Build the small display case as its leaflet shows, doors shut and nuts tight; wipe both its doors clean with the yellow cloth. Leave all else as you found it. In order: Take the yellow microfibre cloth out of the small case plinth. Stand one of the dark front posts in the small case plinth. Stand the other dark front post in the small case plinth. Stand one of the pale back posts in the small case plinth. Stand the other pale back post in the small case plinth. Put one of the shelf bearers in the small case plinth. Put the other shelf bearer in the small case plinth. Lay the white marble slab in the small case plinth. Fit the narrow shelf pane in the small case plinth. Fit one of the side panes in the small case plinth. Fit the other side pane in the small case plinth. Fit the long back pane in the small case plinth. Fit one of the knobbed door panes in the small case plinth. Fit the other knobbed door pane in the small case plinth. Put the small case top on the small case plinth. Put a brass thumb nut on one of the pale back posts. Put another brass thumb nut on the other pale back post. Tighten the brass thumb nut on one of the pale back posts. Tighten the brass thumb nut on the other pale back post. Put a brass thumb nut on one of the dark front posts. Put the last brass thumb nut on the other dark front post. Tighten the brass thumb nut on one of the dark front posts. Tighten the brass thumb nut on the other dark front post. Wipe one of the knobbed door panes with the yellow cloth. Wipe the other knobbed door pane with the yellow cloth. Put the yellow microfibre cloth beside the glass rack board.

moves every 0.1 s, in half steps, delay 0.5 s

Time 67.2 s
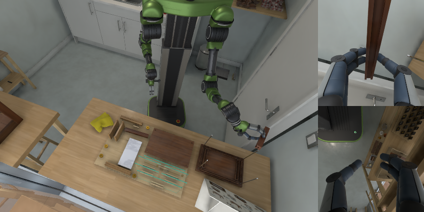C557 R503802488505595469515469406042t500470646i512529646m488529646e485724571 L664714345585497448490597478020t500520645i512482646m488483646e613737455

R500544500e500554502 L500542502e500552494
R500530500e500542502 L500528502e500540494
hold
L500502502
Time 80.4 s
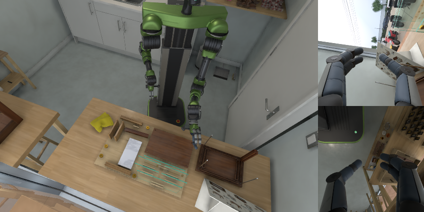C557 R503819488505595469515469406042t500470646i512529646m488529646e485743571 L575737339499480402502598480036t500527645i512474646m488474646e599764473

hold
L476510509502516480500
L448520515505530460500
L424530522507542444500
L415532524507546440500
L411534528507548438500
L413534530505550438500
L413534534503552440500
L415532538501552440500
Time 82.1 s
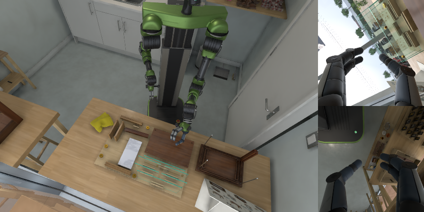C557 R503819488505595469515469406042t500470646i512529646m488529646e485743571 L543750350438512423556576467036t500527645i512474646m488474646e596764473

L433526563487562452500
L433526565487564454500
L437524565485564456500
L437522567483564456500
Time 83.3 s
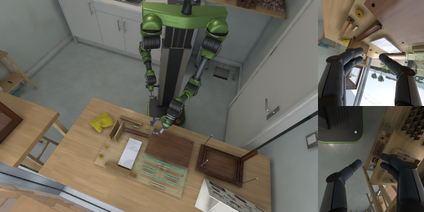C557 R503819488505595469515469406042t500470646i512529646m488529646e485743571 L507765379427568492527518405036t500527645i512474646m488474646e585759467

L453550553490536488500
L469552531
L486538516
L496522506
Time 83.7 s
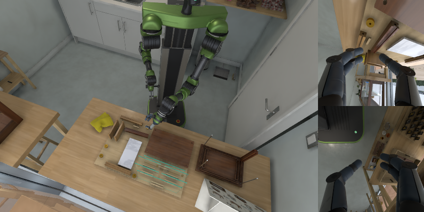C557 R503819488505595469515469406042t500470646i512529646m488529646e485743571 L496770392442581509492505400036t500527645i512474646m488474646e579757467

hold
hold
hold
L504492480
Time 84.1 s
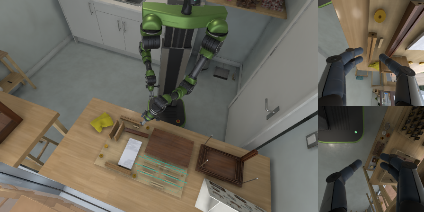C557 R502819488505595469515469406042t500470646i512529646m488529646e485743571 L488777401453587516468500405036t500527645i512474646m488474646e575756469

L507484458502498500500
L514472426502496498500
L516466406504496498500
L512474396500494500500
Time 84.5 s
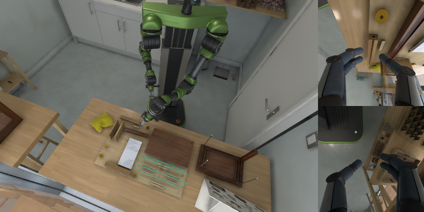C557 R503819488505595469515469406042t500470646i512529646m488529646e485743571 L487780402453587516468500405036t500527645i512474646m488474646e575756470

L506490400498494502500
L497516432
L491534466
L492534492498498502500
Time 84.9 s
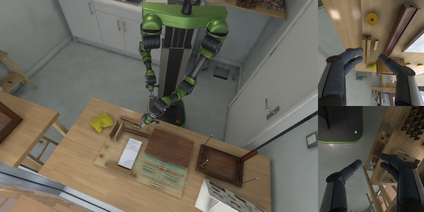C557 R503819488505595469515469406042t500470646i512529646m488529646e485743571 L488778394453587516469501405036t500527645i512474646m488474646e574754466

hold
hold
hold
hold
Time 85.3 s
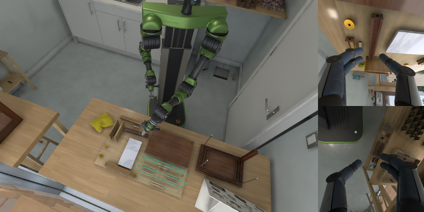C557 R503819488505595469515469406042t500470646i512529646m488529646e485743571 L488777380453587515471501404036t500527645i512474646m488474646e571746456

hold
L500506502
L498518504
L496532506
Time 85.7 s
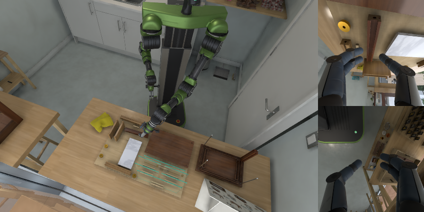C557 R503819488505595469515469406042t500470646i512529646m488529646e485743571 L487781379452586514472500404036t500527645i512474646m488474646e571746456

L494542506
L490546506
L490548506
L490542506
L494534506
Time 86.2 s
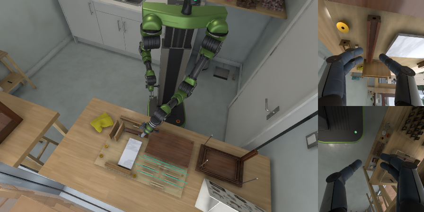C557 R503819488505595469515469406042t500470646i512529646m488529646e485743571 L487783379452586514472500404036t500527645i512474646m488474646e571746456

L496520504
L500510504
hold
Lt500496500i500503500m500503500
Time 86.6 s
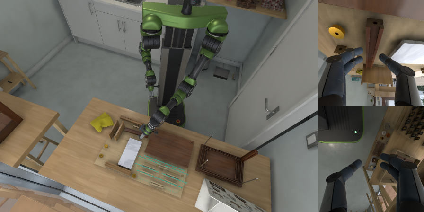C557 R503819488505595469515469406042t500470646i512529646m488529646e485743571 L485790380452586514472500404036t500527645i512474646m488474646e570746457

Lt500489501i500511501m500511501
Lt500489501
Lt500497499i500502500m500502500
Lt500490495i500506497m500507496
Lt500481490i500513494m500514493
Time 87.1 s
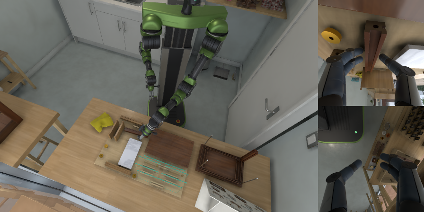C557 R503819488505595469515469406042t500470646i512529646m488529646e485743571 L484794380452586514472500404036t500527645i512474646m488474646e570746457

Lt500476488i500518493m500519492
Li500519493m500520492
Lt500477489i500521492m500522491
hold
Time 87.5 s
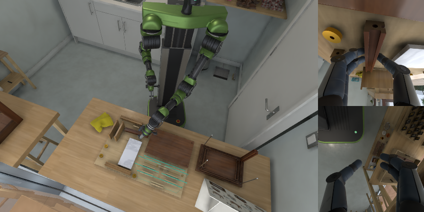C557 R503819488505595469515469406042t500470646i512529646m488529646e485743571 L484794380452586514472500404023t500520647i512480647m488480648e570746457

hold
hold
R520490482496504492500 L502490500504504498500
R541478461492508484500 L502476498506506496500
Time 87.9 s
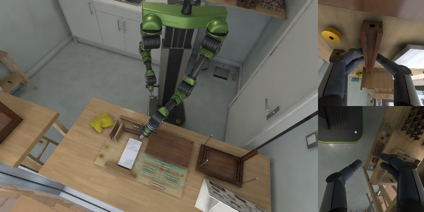C557 R503819488505595469515469406042t500470646i512529646m488529646e485743571 L484794380452586514472500404020t500517643i512480646m488480646e570746457

R565462433487512470500 L500450498506506498500t500480491i500519493m500520492
R584448416485514462500 L504432500506502500500t500485494i500515495m500516494
R600434404483516454500 L522422498512498510500
R608424400483514450500 L546422495520492520500t500482493i500517494m500518493
R610414398485514446500 L582420490529488533500t500479491i500519493m500520492
R610406400485512444500 L614414486537488541500t500477489i500521492m500522491
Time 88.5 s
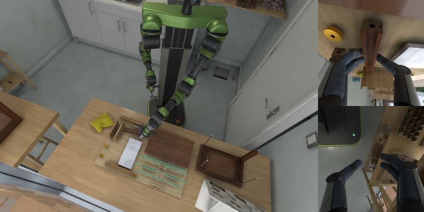C557 R506818484509594467511466407042t500470646i512529646m488529646e485744570 L484792380453587517470503405020t500517644i512480646m488480646e569745456

R608400402487510442500 L638410489541490545500
R606394406489506442500 L648406495539496547500
R602388410491504442500 L652404503535500547500
R598382414493500442500 L654402509529504545500
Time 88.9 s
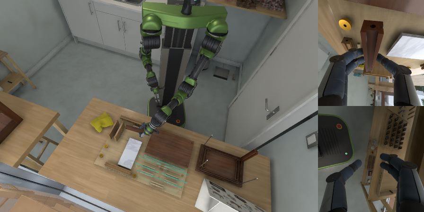C557 R522807469528586458493458410042t500470646i512529646m488529646e486751562 L488781380447582522472508404020t500518644i512480646m488481646e571744454

R592376418497498442500 L654402515521504542500
R588372420499494442500 L654402519515506540500
R576366420501492442500 L654404523511506540500
R564360419501490444500 L654406525507506538500
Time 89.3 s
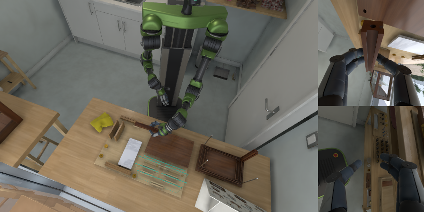C557 R540791453550571451475458413042t500470646i512529646m488529646e490759550 L509766378428561534473521406020t500518644i512481646m488481646e584750453

R544354417501488446500 L651406529501506536500
R526350415501488448500 L651408533497506534500
R504348416501488448500 L651408537493504532500
R486348420503490448500 L651410541491502530500
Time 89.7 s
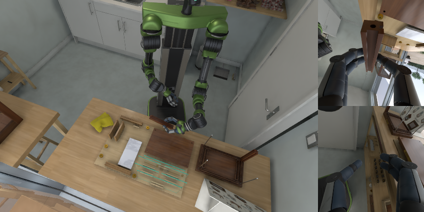C557 R556771439570551451463467413042t500470646i512529646m488529646e494767533 L533750381417539540467524409020t500518644i512481646m488481646e598754454

R470348427505490448500 L643416543489500528500
R463352433505490450500 L631422543489500524500
R467366443503492456500 L605438538490500518500
R481388450501494462500 L579452532492500514500
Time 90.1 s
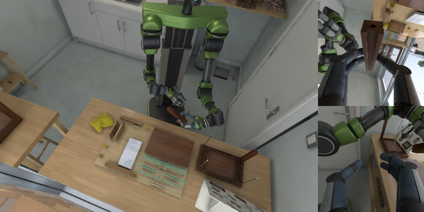C557 R564747426585529456461480410042t500470646i512529646m488529646e498771511 L557735386412522543460517410020t500518644i512481646m488481646e610756456

R505420458501496474500 L548470519
R527448465500498484500
R539470475500500492500 L508494506498502502500
R538484481
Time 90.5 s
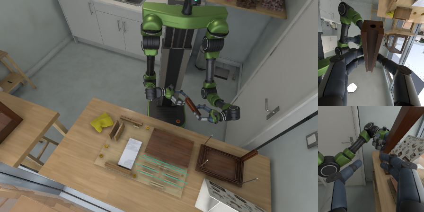C557 R561725415592508461462492408042t500470646i512529646m488529646e500770490 L577723391410512541459507409020t500518644i512481646m488481646e620757458

R526492491
R514498496
hold
hold
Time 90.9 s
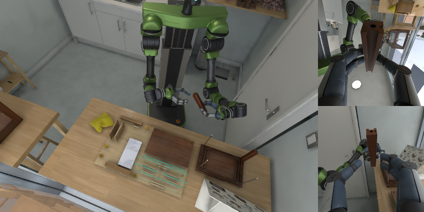C557 R561709406593493464464500407042t500470646i512529646m488529646e500767478 L587717395409509541459501409020t500518644i512481646m488481646e624757459

Lt500478490m500522491
hold
hold
hold
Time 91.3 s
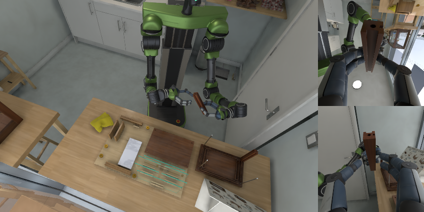C557 R565708404593492464464500407042t500470646i512529646m488529646e502766475 L588717395409509541459500409020t500518644i512481646m488481646e624757459

R500496502 L498498502
L496498502
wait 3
R508500500500500498500
R516500496
R528502491500500496500
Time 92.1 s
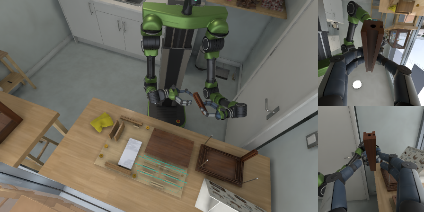C557 R566708404593492464464500407042t500470646i512529646m488529646e502766475 L587717395409509541459500409020t500518644i512481646m488481646e624757459

R536500487
R540500483500502496500
R542496483
R538496487
R530494491
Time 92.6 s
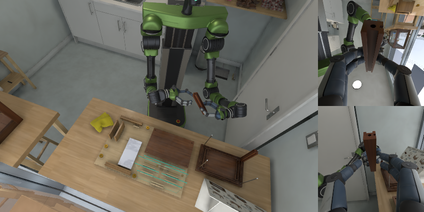C557 R567708404593491464464500407042t500470646i512529646m488529646e502766475 L587717395409509541459500409020t500518644i512481646m488481646e624757459

R518496494
hold
R502498500
Rt500505500i500496500m500496500
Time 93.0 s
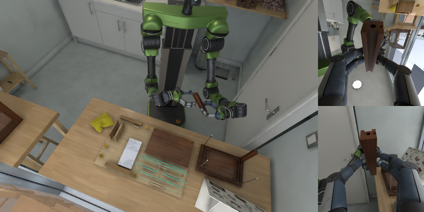C557 R573708401592490463463501407042t500470646i512529646m488529646e504766474 L587717395409509541459500409020t500518644i512481646m488481646e624757459

Rt500512500i500488500m500488500
Rt500513500
Rt500502499i500496500m500496500
Rt500506497i500496498m500496498 Lt500478491i500521491m500523490
